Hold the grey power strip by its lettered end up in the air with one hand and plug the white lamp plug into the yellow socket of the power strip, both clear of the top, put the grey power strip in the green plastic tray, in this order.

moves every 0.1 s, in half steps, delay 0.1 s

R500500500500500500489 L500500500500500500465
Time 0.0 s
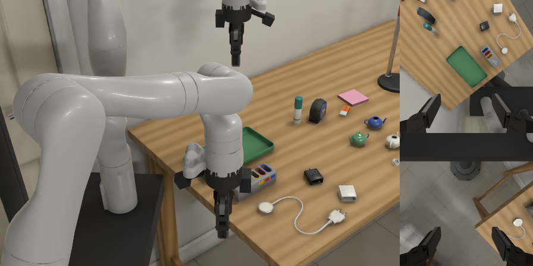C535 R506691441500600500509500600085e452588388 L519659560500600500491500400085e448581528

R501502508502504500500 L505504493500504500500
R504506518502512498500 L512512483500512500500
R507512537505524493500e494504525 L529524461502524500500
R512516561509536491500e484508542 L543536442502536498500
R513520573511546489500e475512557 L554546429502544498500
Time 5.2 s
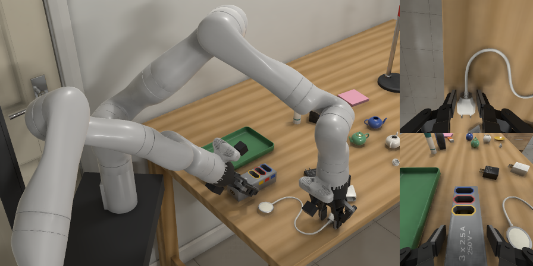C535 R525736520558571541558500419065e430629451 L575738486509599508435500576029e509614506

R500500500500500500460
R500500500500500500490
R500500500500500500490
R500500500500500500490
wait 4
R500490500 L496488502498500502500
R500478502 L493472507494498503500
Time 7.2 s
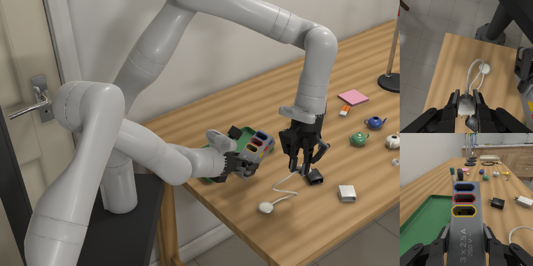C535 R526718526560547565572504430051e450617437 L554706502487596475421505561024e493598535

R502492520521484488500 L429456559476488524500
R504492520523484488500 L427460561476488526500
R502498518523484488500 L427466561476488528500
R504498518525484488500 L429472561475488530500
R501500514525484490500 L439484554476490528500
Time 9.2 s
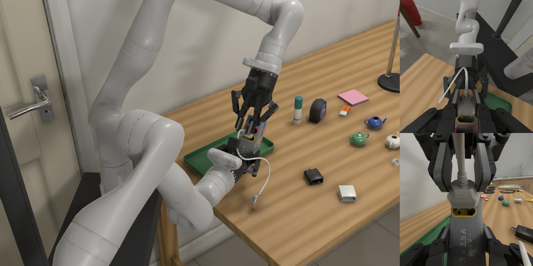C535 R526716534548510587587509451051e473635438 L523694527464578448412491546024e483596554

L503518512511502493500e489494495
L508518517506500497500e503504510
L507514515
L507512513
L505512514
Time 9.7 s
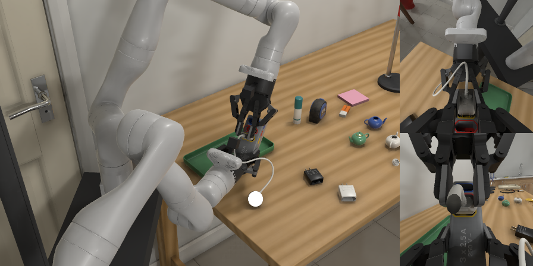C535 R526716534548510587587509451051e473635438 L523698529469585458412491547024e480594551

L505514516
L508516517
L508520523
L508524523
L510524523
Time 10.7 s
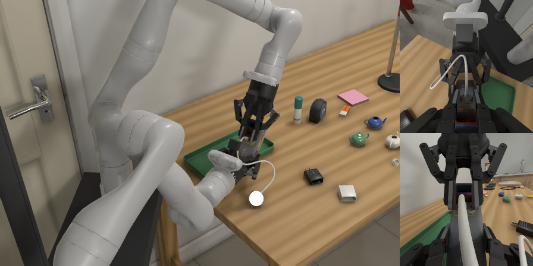C535 R526719535547514587587509451052e473636439 L526705535468584457413491548024e486598556

hold
L503502508
L500494502
R502472498508500495500 L497486492
L493482487
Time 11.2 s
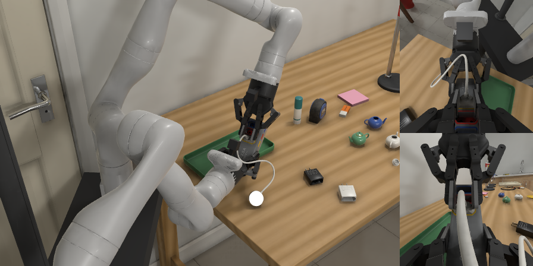C535 R526718535547512587587509451051e473635439 L526704535468585458412491547024e485597555

R502486500 L493484485
L493490485
hold
hold
hold
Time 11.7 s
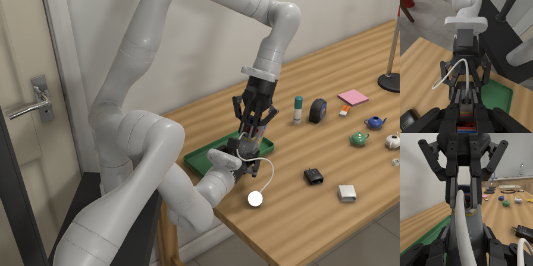C535 R526716534547509588587509452051e473635438 L525701532469585458412491547007e482595553

hold
L498502498
hold
L498502498500500500538
hold
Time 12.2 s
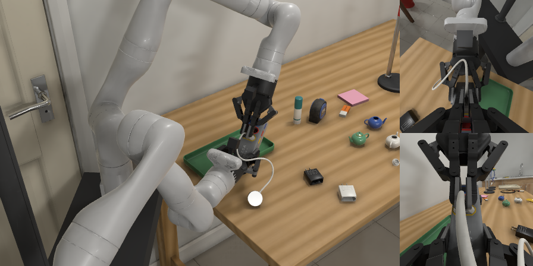C535 R526716534547510587587509452051e473635438 L525701533469585458412491547006e482595553

hold
hold
hold
hold
hold
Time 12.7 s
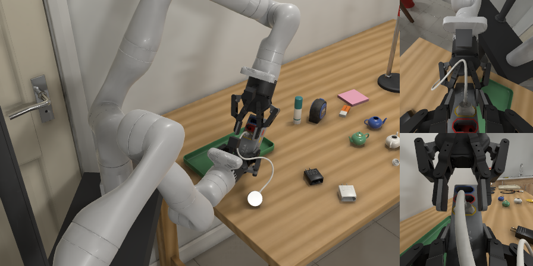C535 R526715535548509587587509452051e473635438 L525701532469585458412491547043e482595553

hold
L502498500
L504492504
R498500502 L507482507
R495500511494500503500 L513472511
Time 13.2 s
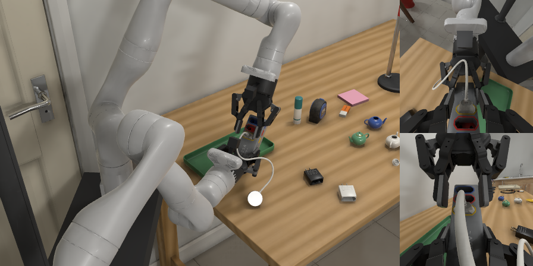C535 R526715535548509587587509452051e473635438 L525700533469585458412491547044e482595553

R490500523486502505500 L521466510
R487498531481502508500 L522474504
R485500534477502510500 L522484496
R487502533477504510500 L522488494
R485502534477504510500 L520488494
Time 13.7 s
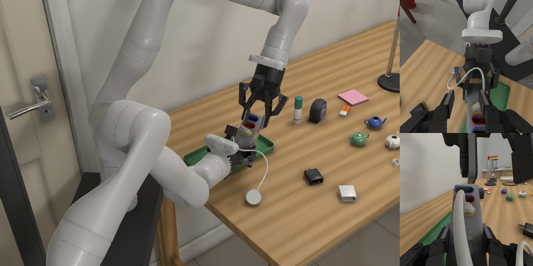C535 R523716542548525584586508449051e467629438 L531693534469585458412491547044e483596553

R485502530477502510500 L517490492
R486504525477502510500 L517492492
R488504523477504510500 L517492492
R486506525479502510500 L517492492
R488508523479502510500 L515494491
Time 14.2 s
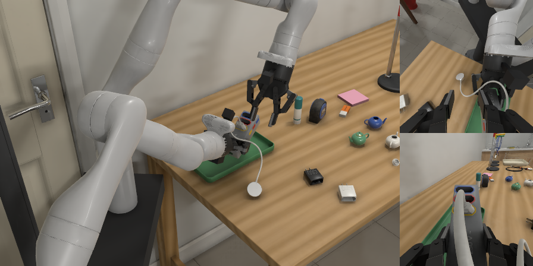C535 R520718550546547575584505446051e457625440 L535690532469585458412491547044e487597552

R491514517479502510500 L517494490
R490516517479502510500 L517494492
R491516517479504510500 L517494492
R490524517479502510500 L519494490
R489542515479502510500e499546530 L527492485
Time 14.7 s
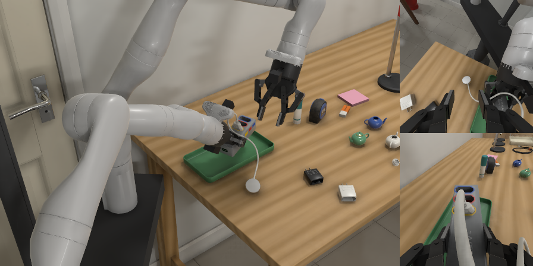C535 R517722555541566563582502443051e448629447 L540688530469585458412491547044e490599552

R495554512481502508500e509554529 L527492487
R499546506490502505500 L519496492
R500530504 L512498495
R500516502500500500500
R498510500
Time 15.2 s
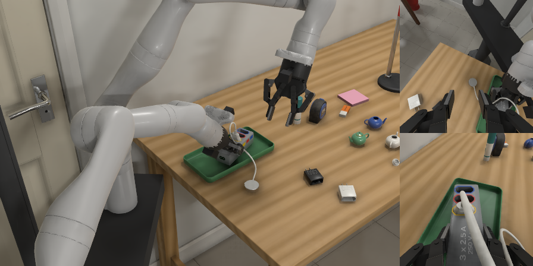C535 R516733558538575554582500442051e449639453 L546687527469585458412491547044e494602551

R500502500
hold
hold
R500500498500500500514
hold
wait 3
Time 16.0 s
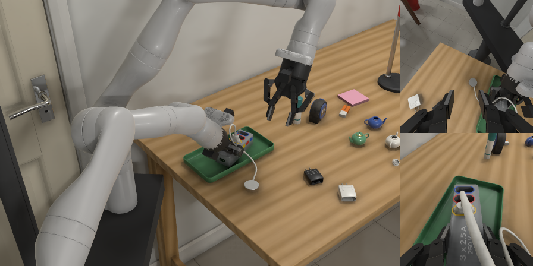C535 R516734557538575554582500442051e449640453 L545687527469585458412491547044e494602551

hold
R500502500
hold
R500500498
R495492494
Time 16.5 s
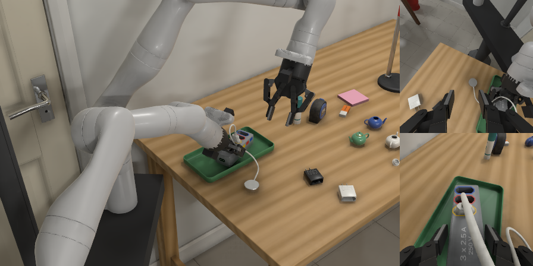C535 R516734557538575554582500442065e449640453 L545687527469585458412491547044e494602551

R491478489
R484460481
R479448472
R477440468 L500500498
R477440468
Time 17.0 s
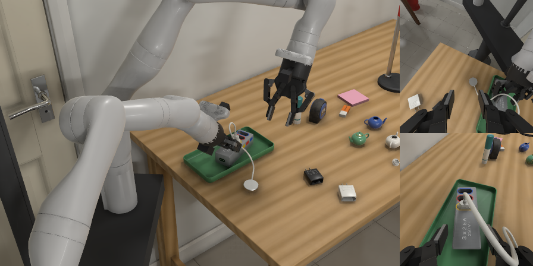C535 R512724552538574555582500442065e446631449 L545687527469585458412491547044e494602551

R479444468
R482452474
R486466483
R493484491
R499494494
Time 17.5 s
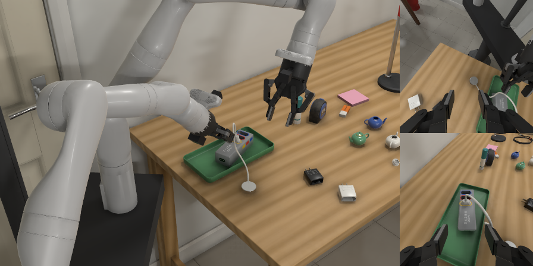C535 R507712546538575554582500442065e441618441 L545687527469585458412491547044e494602551

hold
hold
hold
R500502500
hold
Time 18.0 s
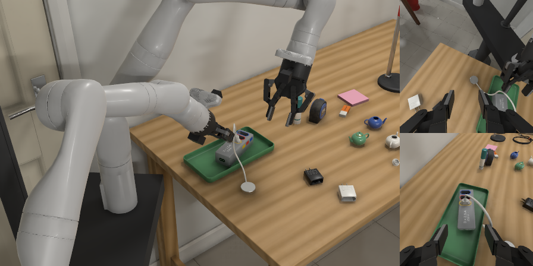C535 R507711545538575554582500442065e440617441 L545687527469585458412491547044e494602551

hold
hold
hold
hold
hold
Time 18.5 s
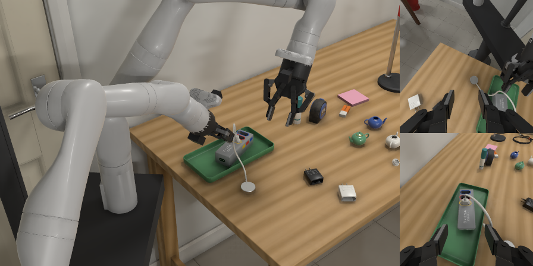C535 R507711545538575554582500442065e440618441 L545687527469585458412491547044e494602551

hold
hold
hold
hold
hold
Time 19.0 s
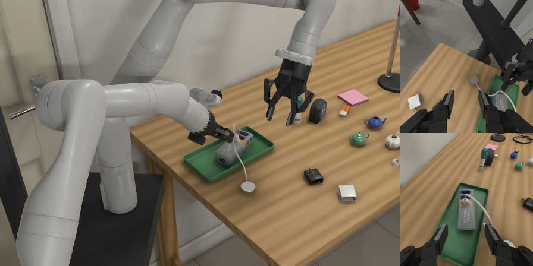C535 R507711545538575554582500442065e440618441 L545687527469585458412491547044e494602551

R498488496
R493472491
R489450485
R484440481
R488448483
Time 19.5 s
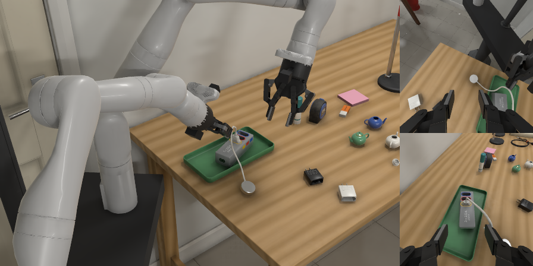C535 R506706543538575554582500442065e439614438 L545687527469585458412491547044e494602551

R493464489
R497486492
hold
hold
hold
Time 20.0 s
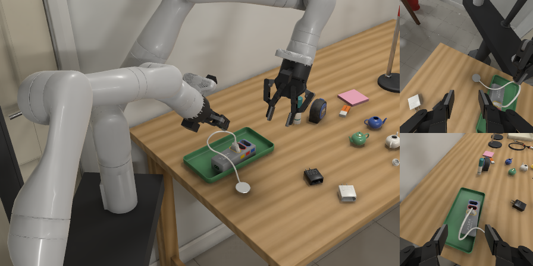C535 R504697540538575554582500442065e437609433 L545687527469585458412491547044e494602551

hold
hold
hold
hold
hold
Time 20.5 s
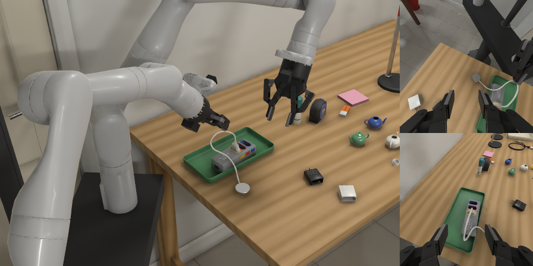C535 R504697540538575554582500442065e437609433 L545687527469585458412491547044e494602551

hold
hold
hold
hold
hold
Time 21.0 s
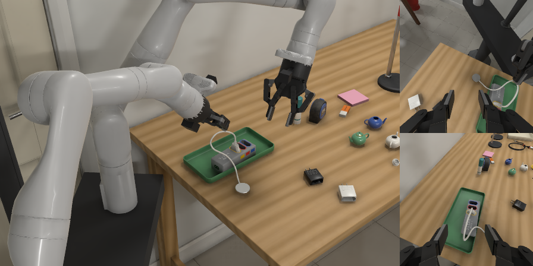C535 R504698540538575554582500442065e437609433 L545687527469585458412491547044e494602551

done
